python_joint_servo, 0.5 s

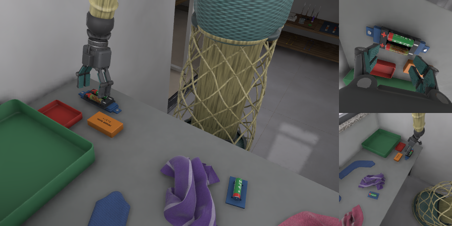R joints 122 -5 -25 133 -44 32 49, 526 -395 72, 26 -7 -96, 24 97 0, 85. Torso joints 741. Camera 1203 77 626, -75 -21 -63, -32 95 6
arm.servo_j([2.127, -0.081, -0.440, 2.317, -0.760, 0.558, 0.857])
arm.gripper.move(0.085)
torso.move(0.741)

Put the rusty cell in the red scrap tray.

arm.servo_j([2.084, -0.072, -0.432, 2.277, -0.742, 0.559, 0.853])
arm.gripper.move(0.078)
